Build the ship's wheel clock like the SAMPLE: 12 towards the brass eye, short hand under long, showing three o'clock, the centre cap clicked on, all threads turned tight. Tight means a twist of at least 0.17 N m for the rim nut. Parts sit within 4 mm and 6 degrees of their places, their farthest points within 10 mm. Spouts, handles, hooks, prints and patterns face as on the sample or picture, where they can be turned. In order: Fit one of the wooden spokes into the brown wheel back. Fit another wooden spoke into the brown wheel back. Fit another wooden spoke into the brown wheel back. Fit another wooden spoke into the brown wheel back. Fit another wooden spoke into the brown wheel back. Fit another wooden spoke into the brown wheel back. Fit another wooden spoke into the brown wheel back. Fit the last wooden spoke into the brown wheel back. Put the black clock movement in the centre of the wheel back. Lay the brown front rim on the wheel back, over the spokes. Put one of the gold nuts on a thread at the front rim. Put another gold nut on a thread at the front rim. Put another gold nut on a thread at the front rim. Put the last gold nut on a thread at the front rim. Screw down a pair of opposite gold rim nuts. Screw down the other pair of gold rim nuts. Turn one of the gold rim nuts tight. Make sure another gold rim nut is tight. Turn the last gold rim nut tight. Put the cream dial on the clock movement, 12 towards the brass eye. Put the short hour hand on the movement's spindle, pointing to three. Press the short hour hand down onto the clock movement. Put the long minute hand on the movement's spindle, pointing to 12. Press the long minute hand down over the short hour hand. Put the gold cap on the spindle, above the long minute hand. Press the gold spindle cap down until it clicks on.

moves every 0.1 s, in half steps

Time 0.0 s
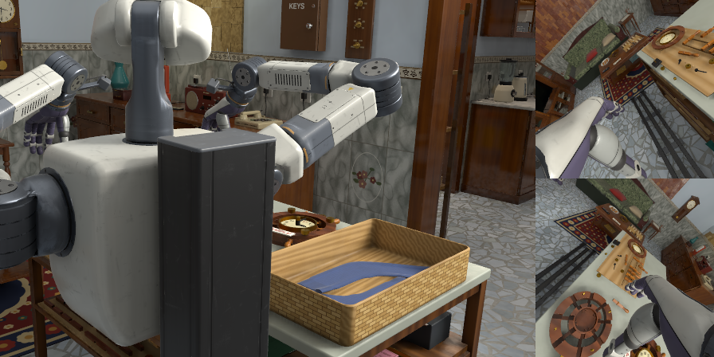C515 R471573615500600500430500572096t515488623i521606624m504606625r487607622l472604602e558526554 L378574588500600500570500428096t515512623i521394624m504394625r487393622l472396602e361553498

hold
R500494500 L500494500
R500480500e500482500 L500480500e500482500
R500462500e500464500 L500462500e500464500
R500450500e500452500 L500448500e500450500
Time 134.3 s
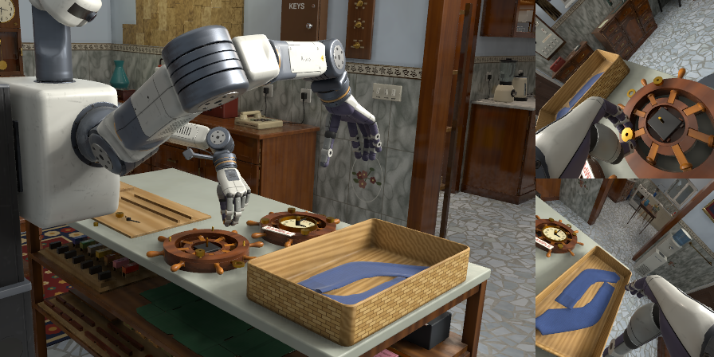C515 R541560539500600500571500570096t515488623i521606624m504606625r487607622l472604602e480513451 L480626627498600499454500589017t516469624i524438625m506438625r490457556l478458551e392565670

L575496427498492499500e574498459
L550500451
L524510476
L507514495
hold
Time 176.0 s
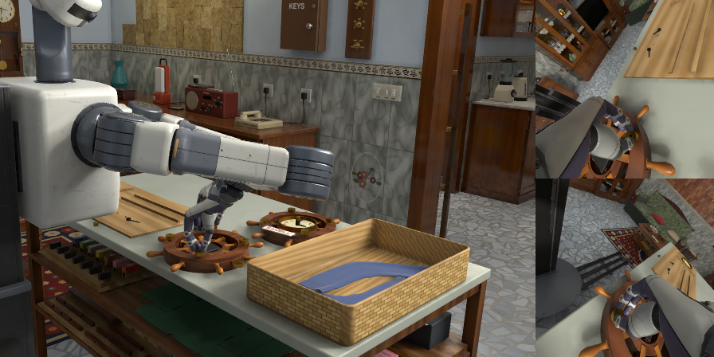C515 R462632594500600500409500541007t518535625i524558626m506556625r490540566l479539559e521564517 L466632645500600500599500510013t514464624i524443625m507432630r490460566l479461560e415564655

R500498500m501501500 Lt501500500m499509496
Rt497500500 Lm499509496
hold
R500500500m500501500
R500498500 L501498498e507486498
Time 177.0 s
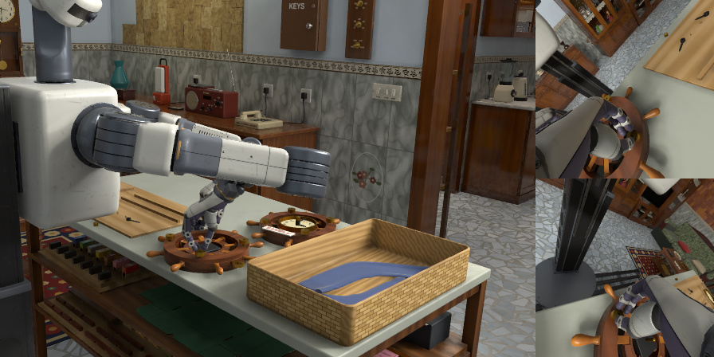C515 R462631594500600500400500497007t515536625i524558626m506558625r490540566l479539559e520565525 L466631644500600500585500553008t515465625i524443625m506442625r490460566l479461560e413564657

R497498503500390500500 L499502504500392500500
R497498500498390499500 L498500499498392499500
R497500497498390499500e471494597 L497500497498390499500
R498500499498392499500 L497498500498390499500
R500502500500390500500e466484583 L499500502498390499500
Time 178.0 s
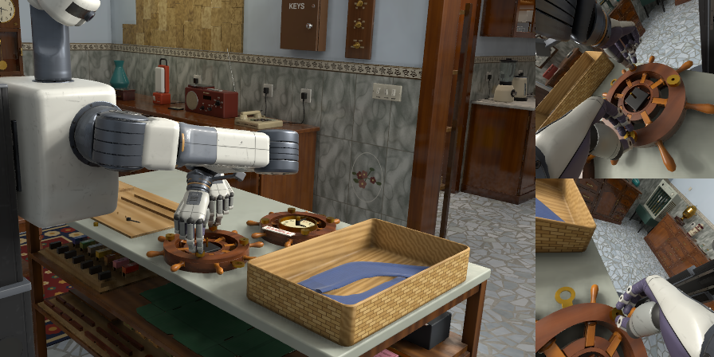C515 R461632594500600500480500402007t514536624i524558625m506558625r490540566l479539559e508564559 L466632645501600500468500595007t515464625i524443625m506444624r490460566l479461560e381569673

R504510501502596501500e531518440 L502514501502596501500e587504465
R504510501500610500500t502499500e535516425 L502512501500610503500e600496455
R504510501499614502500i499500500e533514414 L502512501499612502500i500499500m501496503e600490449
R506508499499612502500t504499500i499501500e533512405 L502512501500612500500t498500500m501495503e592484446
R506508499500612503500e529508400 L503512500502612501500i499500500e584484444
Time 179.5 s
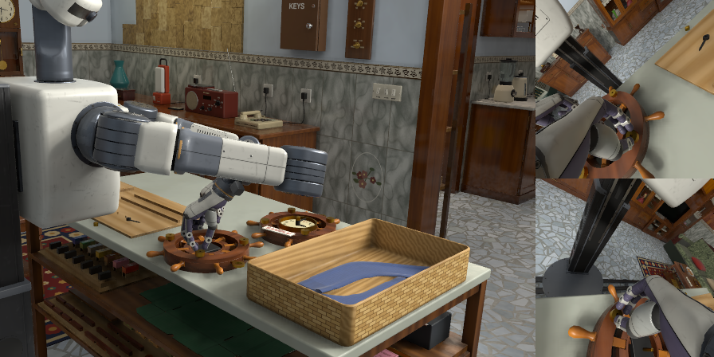C515 R462631595500600500402500479008t516535625i524558626m506557625r490540566l479539559e519566530 L466631645500600501574500568009t514464624i524442626m507439627r490460566l479461560e411564658

R498500499500390500500t499501499 L497502500498392499500t501500500m500504498
R500498500500390500500e471488600 L498500499498392499500
R497500500498390499500 L497498500500390500500
R497500500498392499500 L497498500500392500500
R498502499498392499500e465486575 L497500500498392499500e401498543
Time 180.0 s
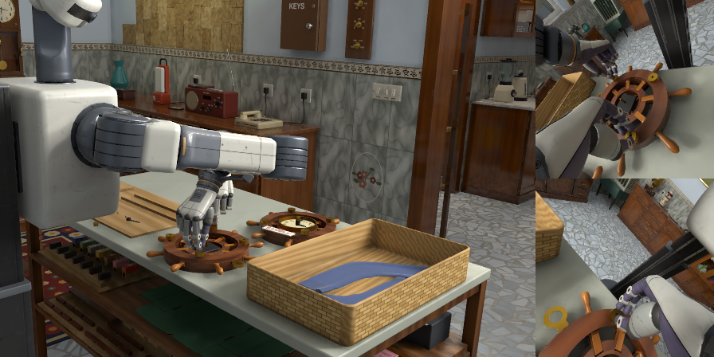C515 R462631595499600500461500408007t515536624i524558626m506557625r490540566l479539559e512565552 L466631645499600500488500599008t515464624i524442626m507442625r490460566l479461560e391569670

R500506500498414499500 L498506499500414497500
R500516500501454498500 L498514499500454497500
R501520498500508500500 L501518496500508500500
R504514498500562500500 L503514500500562500500
R504512501500596500500i500501500m500501501e529518441 L504514501502596501500e590508462
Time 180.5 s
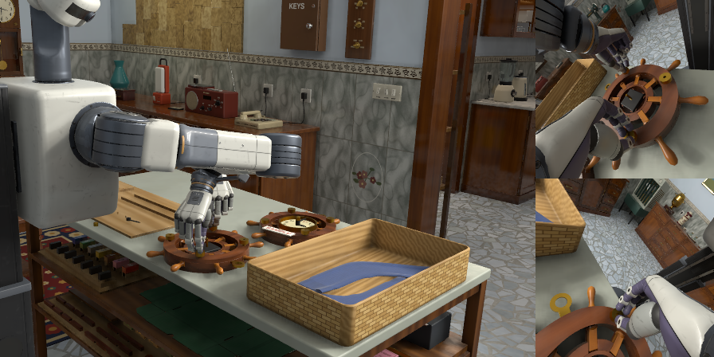C515 R461632594500600500464500407005t515536624i524556625m506556624r490540566l479539559e509565556 L466633645501600500484500599006t516464624i524442626m506445623r490460566l479461560e385569672

R503510503500610500500m500502501e533514427 L502512501500610500500e599500454
R504510501500612500500i500503501m500503502e535512415 L503512500502612501500i499501500m500496503e598486448
R504510501500612500500t500501501e533514405 L503512500502614501500m500495504e596484444
R506510499500612500500t501501501i500504501e529510397 L503512500502614501500t498501501m500494504e586486444
R506510499500612500500i501504501m500504503e524504396 L503512500500612503500i500501499m500493504e571488447
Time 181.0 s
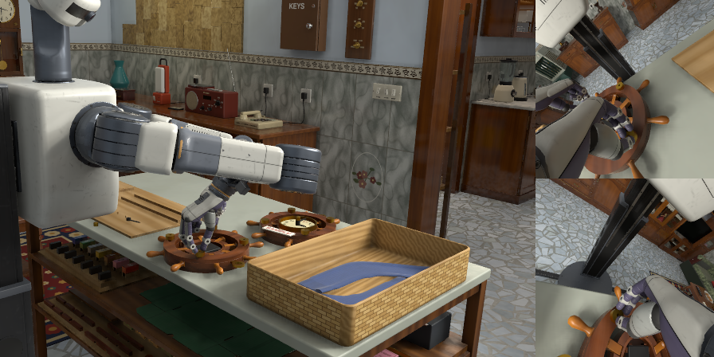C515 R462633595501600500404501473007t513536625i523559626m506556624r490540566l479539559e517567537 L466633645501600500570499571005t516463624i523442626m506446624r490460566l479461560e407566661

R506510499500590503500i500501500e517500416 L503512500500590503500m500492504
R504510498500552503500t503501500i500499500e507504449 L501512498500550503500t497502500m500491504
Rm501504503 L501512498i500501500m500491504
Rt504501500m501504503 L501512498499504502500m501490505
Rt504501499 Lm501489505
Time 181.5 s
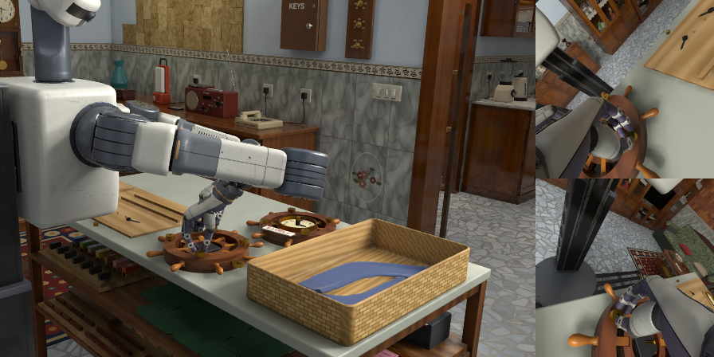C515 R462632595500600501400500504007t514535625i524558626m506557625r490540566l479539559e520567526 L466633645501600500588499547005t514464624i524443625m506445624r490460566l479461560e413564657

R503510497497508500500m500505503 L501512498499510502500
R504512495497544500500 L501512498502544501500t499502501m501488505
R504512495497576500500 L501512498502576501500m501487506
R504510495499564502500m501506503 L500512497502564501500
R503510497499530502500t501503499 L501512498500532503500m501486506
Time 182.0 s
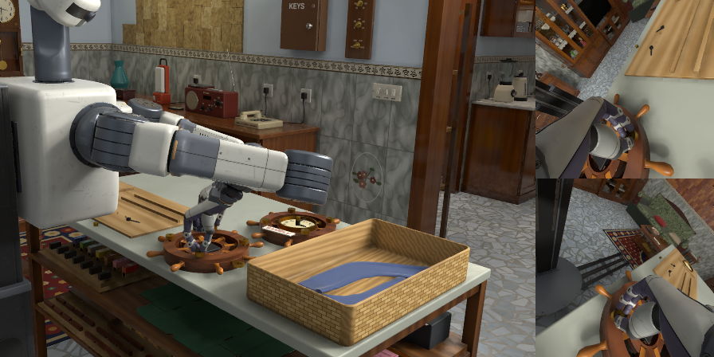C515 R462632595500600501408500539008t517535624i524558626m506559625r490540566l479539559e520566517 L466632644501600500599499512006t514464625i524443625m506445624r490460566l479461560e416563655

Rm501504503e501496496 Lt500502500i500499500
Lm501486506
Lm501486506
Rt499503500m500504503 Lt501501500m501485506
R504506498 L500508500t501499500
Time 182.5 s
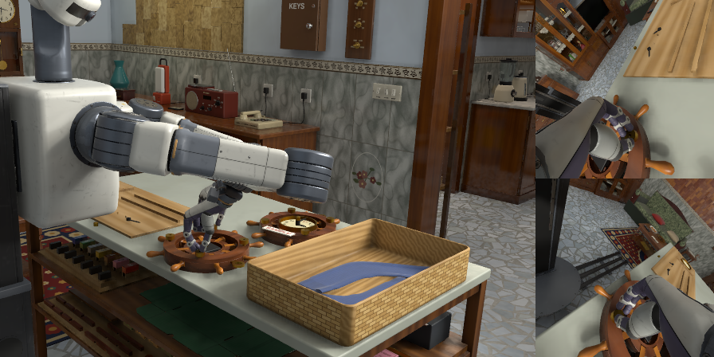C515 R462632595500600501408500540007t517537624i524558626m506558626r490540566l479539559e521565517 L466632644500600500599500511008t514466625i524442625m506444624r490460566l479461560e416563654

R504494498 L499496502
R503490500497480500500t499500500 L497492500500480500500m501484506
R500492500497440500500t499499500m500502501 L497496500500440500500m501488504e483504515
R497496503500406500500t499498500m500497498 L499498502500406500500m500506498
R496498505500392500500e486506597 L500500503500392500500m499512496
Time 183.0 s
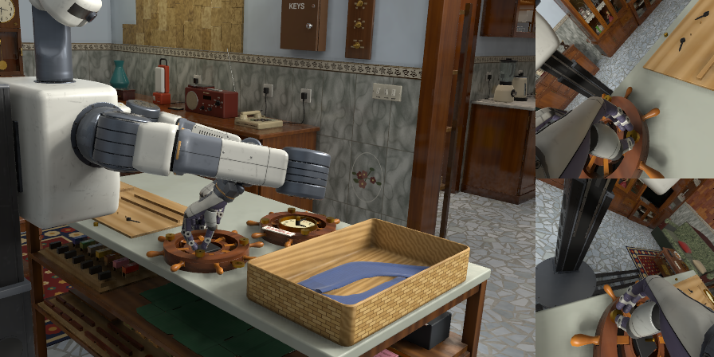C515 R462631594500600500400500497008t515536624i524558626m507560627r490540566l479539559e520566525 L466631644500600501585500553013t515465625i524442625m507434629r490460566l479461560e413564657

R497500503500390500500m500497498 L497500503500392500500m499511496
R499500502500392500500e475494601 L497500500498392499500e430512552
R498500499500392500500 L497498500498392499500
R498498499498392499500 L497500500498390499500m500501499e408504554
R497500500498392499500 L497500500498392499500
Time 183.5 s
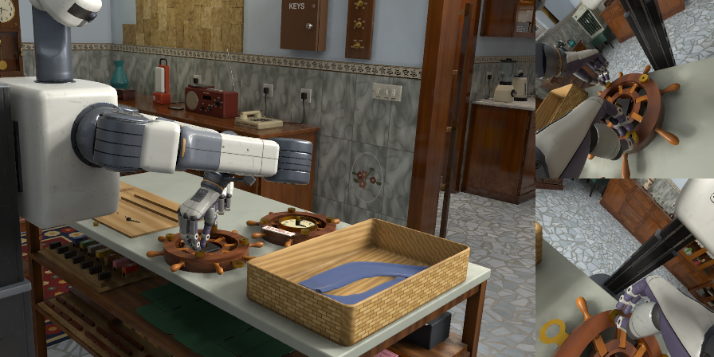C515 R462630595499600500444500417007t515536624i524558626m507558626r490540566l479539559e513565548 L466631645500600500507500600008t515465625i524442625m506442625r490460566l479461560e395567668

R499500502500392497500e464478579 L499500502500392500500
R500508500498414499500e471470561 L498506499498416499500
R501516498498454499500e481472539 L500514497500454497500
R501520498500508500500e499490504 L500520497501508498500
R503514500500562500500 L503514500502562501500
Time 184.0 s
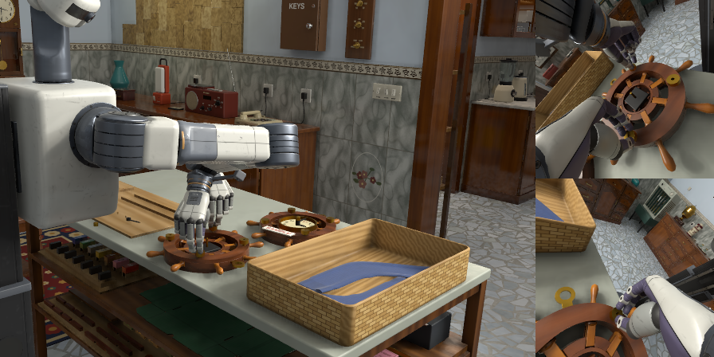C515 R461633594500600500480500402007t515536624i524558626m507558626r490540566l479539559e508560560 L466633645501600500468500595007t515465625i524442625m506444624r490460566l479461560e381567674

R504508501502596501500 L502512501502596501500e589508463
R504508501500610500500e535532418 L503512500500610500500i500501500m500497502e599502454
R504508501500612500500i500501500e536528408 L503510500500612500500m500496503e598492448
R503508500500612500500e534520404 L501510498500614503500t499500500m500495504e593492442
R503506500502612501500t502500500e530508399 L501510498500614503500m501494504e586492441
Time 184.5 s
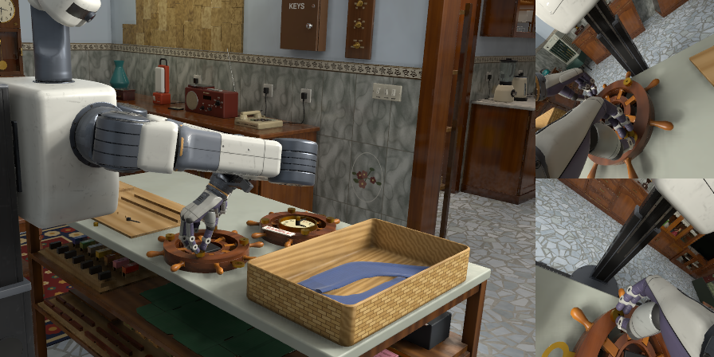C515 R462633595501600500410501456007t513535624i523556625m507558626r490540566l479539559e516565542 L466633645501600500556499583006t516465625i524442625m506446623r490460566l479461560e403566664

R503506500502612501500i501503501 L501512498500612503500m501493504e572494445
R504506498500612503500t503501501 L501512498502612501500t499499499m501492504e560488454
R504506498500612503500t503500501 L501510498502612501500t498499499m501491505e544484464
R503500500500590503500t503500501i501504501 L501504498500592503500m501490505e530484475
R501490498499550502500m499498499 L500494500500552503500m501489505
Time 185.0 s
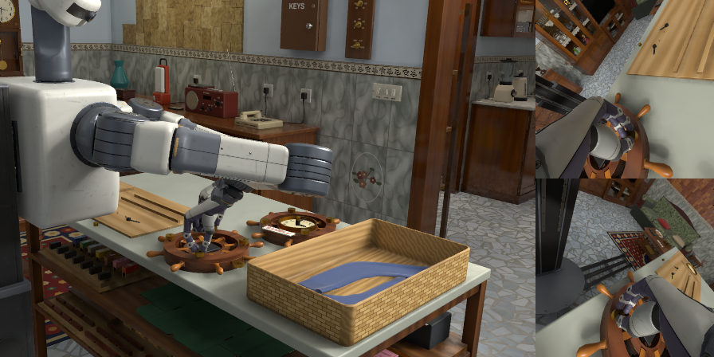C515 R462632594500600500407500538008t515536625i524559626m507560626r490540566l479539559e521563519 L466632644501600500599499513006t514464624i524442625m506445625r490460566l479461560e416562655

R500486500499494502500t503499500i500501500m499497498 L500492500500494503500m501489505
R500490503500442500500i499499500m500496498 L497494503500442500500t501500501
R499496504500406500500t499500500i499498500m500499500 L497498503500406500500m499500500e470516525
R497500503500392500500t498500500e486508594 L499500504500394500500m499506497
R497500503500390500500m500501501 L500500503500392500500
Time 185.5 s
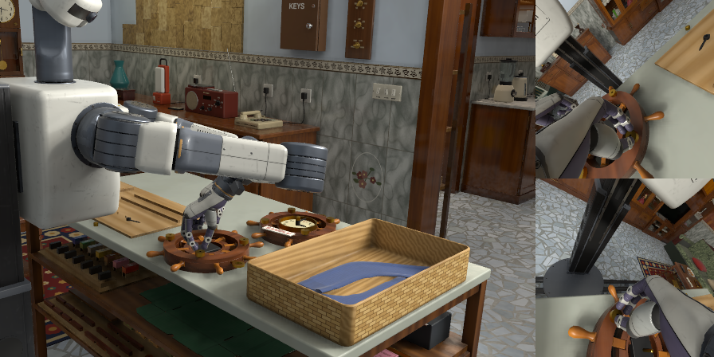C515 R462631595500600500402500478007t515536625i524558626m506557625r490540566l479539559e519564530 L466631645500600501574500568008t515464625i524442625m506439627r490460566l479461560e411564659

R497500500500392500500e475496598 L499500502498392499500m500504498
R498500499500392500500 L498500499498390499500e418508554
R498500499498392499500e466476596 L497498500498392499500
R497500500498392499500 L497498500500392500500
R500500500498390499500e464478576 L498498499500392500500
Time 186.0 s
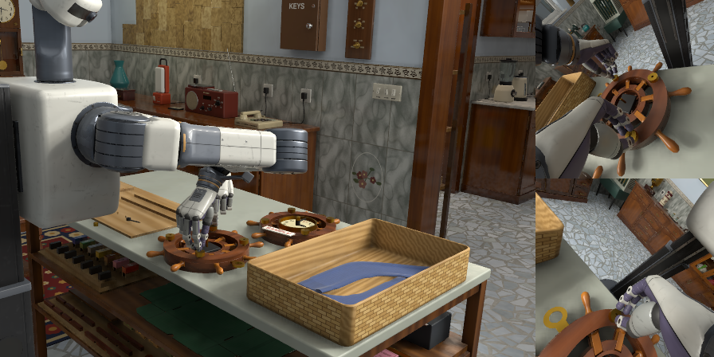C515 R462631595500600500460500408007t515536625i524558626m506558626r490540566l479539559e512561553 L466631645499600501489499599007t515464625i524442625m506442625r490460566l479461560e391566670

R498506499500412500500 L498506496498412499500
R500516500500454500500 L500516497500454497500
R501520498500510500500 L501520498500508497500
R504514501500562500500e517510470 L502516501501562498500
R504508501500596500500e531520440 L502514501502598501500t500501500e586508464
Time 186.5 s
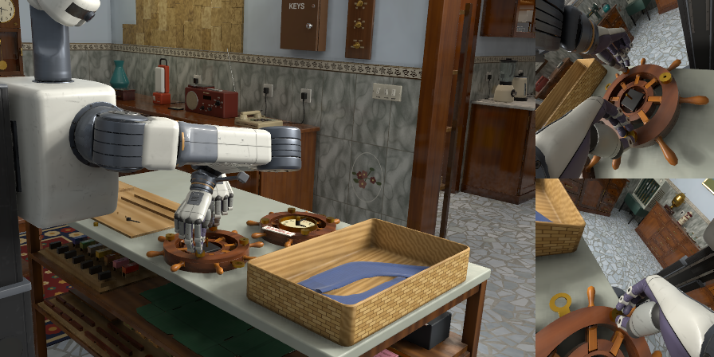C515 R461633594500600500465500406005t514537624i523556625m506558626r490540566l479539559e509562557 L466633645501600500484500599005t516463624i524442625m506444624r490460566l479461560e384568673

R505508504500610500500e536528421 L502514501500610503500t499501500e600502452
R504508501500612500500t501499500e534528410 L503512500500614503500t498502500m500497502e601498445
R504508501500612500500t502499500i501503501e533516405 L503512500502612501500m500496503e592496443
R503508500500612500500e530508399 L503512500502612501500t497502500e585492443
R506508499502614501500i501504501e526502395 L503512500500614503500m501495503e570488446
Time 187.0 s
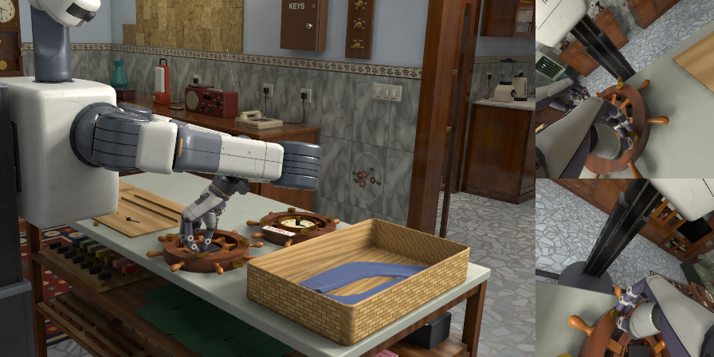C515 R462633595501600500404501473006t513535624i523555625m506558626r490540566l479539559e517566537 L466633645501600500570499572005t516463624i524442625m506446623r490460566l479461560e407566661

R504508498500612503500t503500500e520498395 L503512500500614503500t497502500m501494503e559486452
R505508497500612503500t504500500i501505501e514492400 L501512498500612503500m501493504e546484462
R503506497500588503500 L501512498500588503500t497503501m501492504
R501506498500550503500m500499499 L501510498500550503500m501491505
Ri499498500m500498499 Lm501490505
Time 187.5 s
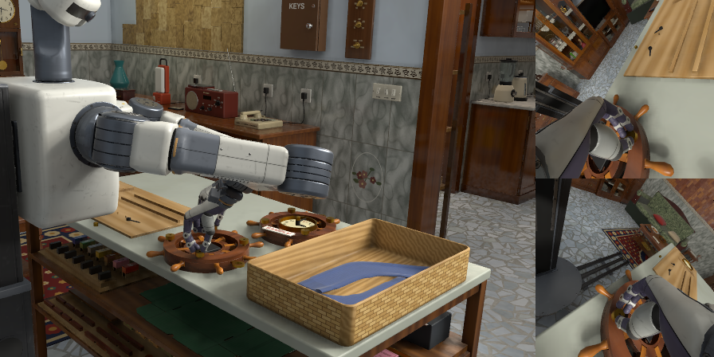C515 R462633595500600500408500540009t515536624i524560626m506559626r490540566l479539559e521564518 L466633645500600500599499512006t514464624i524442625m506445624r490460566l479461560e416562654

Rm500497499 L500512500m500490505
Lm500489505
R501504498 L500510500m500488505
R501496498t503500501 L500502497t500502501m501488506
R501490498500494500500m500497499 L500492497500496500500m501487506
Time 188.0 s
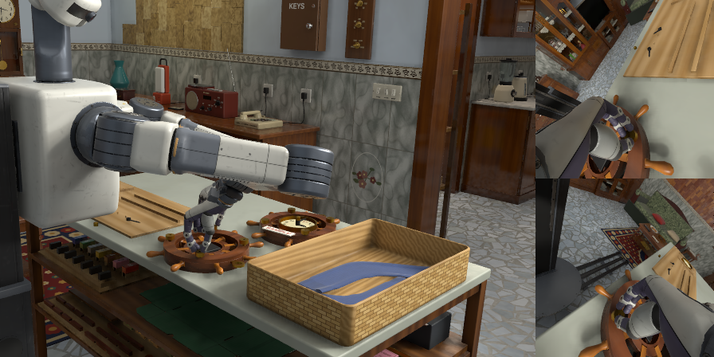C515 R462632594500600500408500540009t517535625i523558626m506560626r490540566l479539559e521564517 L466632645500600500599500511009t513466625i524442625m506443625r490460566l479461560e416562654

R503490500500460500500m500496498 L498492499500460500500t501501500
R502494501498420499500t499501500 L499496502500422500500t502499500
R497498503497398500500t498501499m500501500e488508591 L497500503499398502500m500504498e465516528
R496500505499392502500m500502501 L499500504500392500500t501498500m499509496
R497500503500390500500e478498600 L497500503500390500500
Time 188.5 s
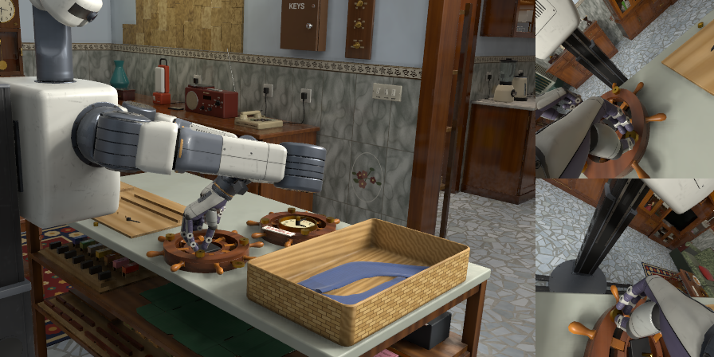C515 R462631595500600500405500470006t516536624i523558626m506557625r490540566l479539559e519565532 L466631645500600501567500574009t515465625i524442625m506440627r490460566l479461560e410565660

R497500500500390500500 L497500500498392499500m500504498e422514552
R498498499500390500500 L498498499498392499500
R497500500498392499500 L498500499498392499500e405502551
R498502499498390499500e466488578 L498500499500390500500
R500502500500398497500 L497500500501398498500
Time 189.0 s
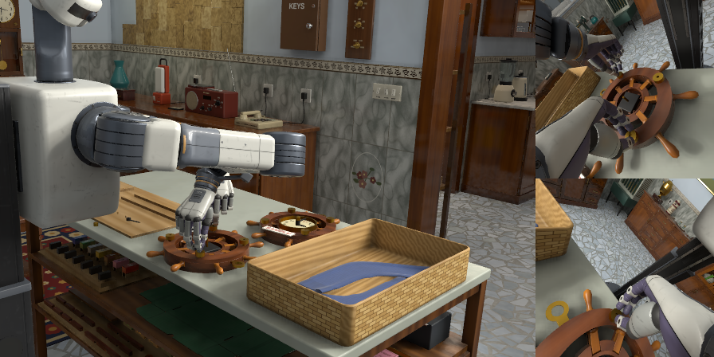C515 R462631594499600500469500405007t516536624i523558626m506558625r490540566l479539559e511563554 L466632645499600500479500598007t515464625i524442625m507442625r490460566l479461560e389566671

R500510500501432498500 L498508499500432497500
R500520500500480500500 L500518497500480497500
R501518498500538500500e508510483 L501518498500538500500
R504512501500582500500e524512455 L503516500502582501500
R506510502500606500500e532518431 L502516501502606501500i500498501
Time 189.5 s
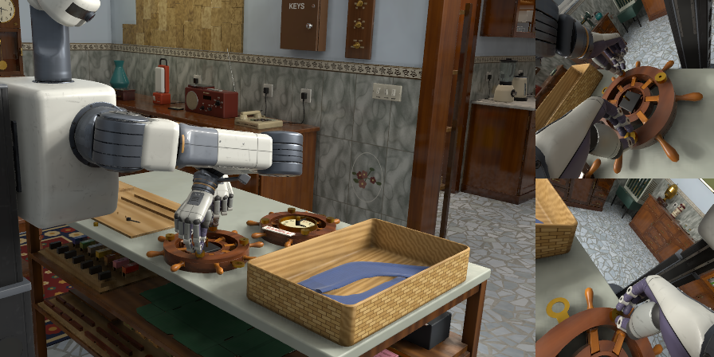C515 R461633594500600500456500410006t514535624i523556625m506558625r490540566l479539559e510564556 L466632644500600500493500600006t515464625i523445624m506443625r490460566l479461560e387568672

R506510502500612500500i501502500e535516418 L502514501502612501500
R504510501500612500500e533514411 L500514503502614501500t500500499i501497501
R506510499502612501500i501503500e532510400 L500514503502614501500i501496501
R506510499500612503500i501503501e527508396 L502514504502612501500t500500499m500498501
R504510498499612502500t504501501e522504397 L502514501502610501500i501495502
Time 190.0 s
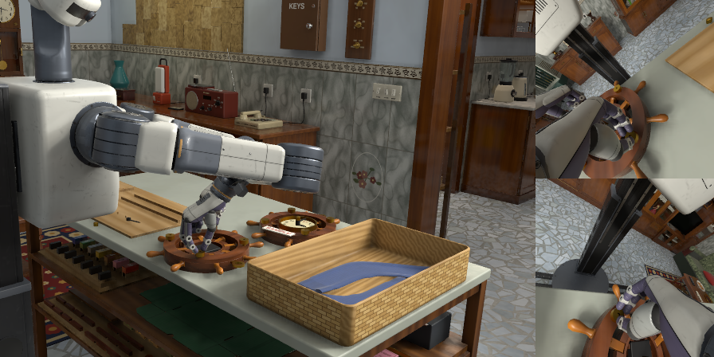C515 R462633595501600500401501483007t512536624i524558625m506558625r490540566l479539559e518566534 L466632644501600499577500564006t515464624i523444624m506443625r490460566l479461560e409566660

R504508498499612502500t505500501e516496400 L502514501502612501500
R503506497499604502500i500501501e512490409 L502512501502604501500t500498500i501498501m500500501
R501498496500570503500t506500501 L502504504502572501500t500494498i500501500m500502499r500499498l500499498
R501490496500524503500t507499501 L502494504500526500500t501491497i500502499m500504498r500500497l501500497
R500490500499466502500i499499500m500497499 L501494506500466500500t500495499i500501500m500502499r500500497l501500497
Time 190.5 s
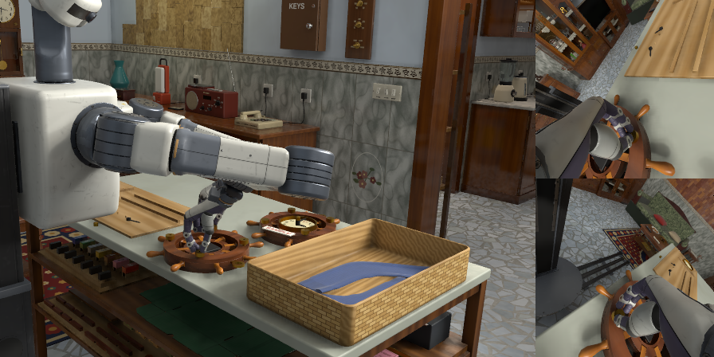C515 R462632594500600500408500539009t517536625i524560626m506560626r490540566l479539559e521564518 L466632644500600500599500512000t515459622i523445624m506445624r490460564l479461558e416562655

R500492503499422502500t500499500 L499494502500420500500t500505502i500498501m500497501r500500502l500500502e481508518
R497496503499396502500t497500499i500498499 L499500502500396500500r500500502l500500502
R497498503500392500500i500499499e483504597 L500498503500394500500r500500502
R499500502500390500500m500501500 L499500502500392500500l500500501
R499500502500390500500t499500500e472492601 L497500500500390500500e423510554
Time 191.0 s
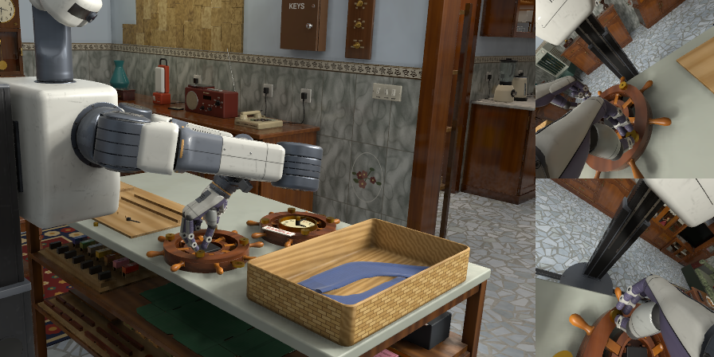C515 R462631595500600500412500452007t516536624i524558625m506558625r490540566l479539559e517566537 L466632645500600500552500586007t515464624i523443625m506442625r490460566l479461559e406566662

R497500500500390500500 L497500500500390500500
R497500500500390497500e467486589 L497500500498392499500e405502551
R498502499500390497500 L497500500500392497500
R500502500498400499500e467486566 L497500500500400497500
R500512500500432500500 L498510499498432499500
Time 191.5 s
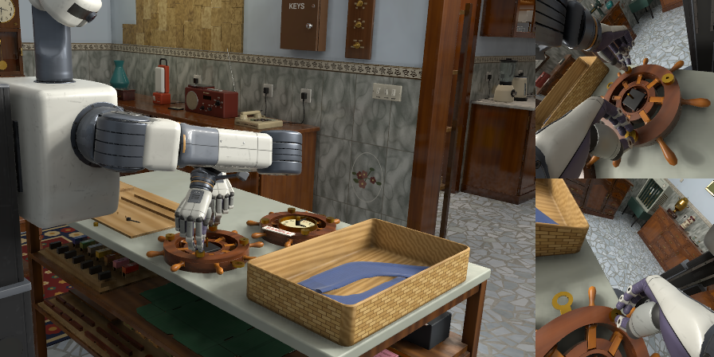C515 R462631595500600500484500401007t515536624i524558625m506558625r490540566l479539559e509563557 L466632645500600500465500594007t515464624i523443625m506442625r490460566l478461560e384567673

R500518500500478500500 L500518497498478499500
R501518498500538500500 L503518497500536500500
R504512501500582500500e524516455 L503516500503582500500e572506471
R505512504500606500500e531516433 L502516501502606501500i501497501e595502459
R505512504500610500500i501503502e534514420 L500514503502612501500e599498451
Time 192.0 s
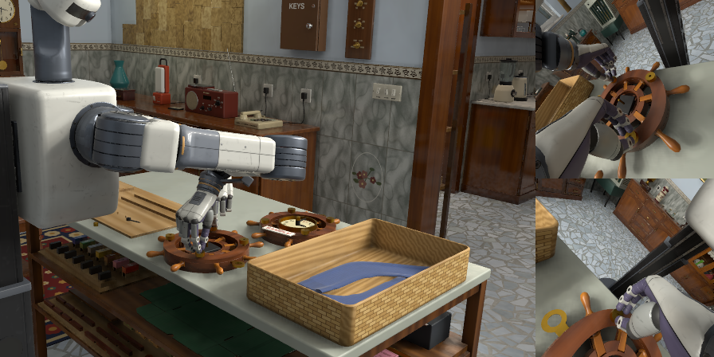C515 R462633594500600500440500420007t514535624i523555624m506558625r490540566l479539559e512565552 L466632644501600499512500599006t515464624i523445624m506443625r490460566l478461560e392567670

R503512503502612501500e534514410 L500514503502612501500i502496501m500499501e596498444
R504512501502612501500i501505502e532512400 L500514503502612501500i502495502e586496444
R504512501500614500500t501502500e527508396 L500514503502612501500t499500500i502494502e574492447
R504512501500612500500i501507502e522504397 L500514503502612501500e562488452
R504512501500614500500e516496397 L502514504502614501500i501493502e550486458
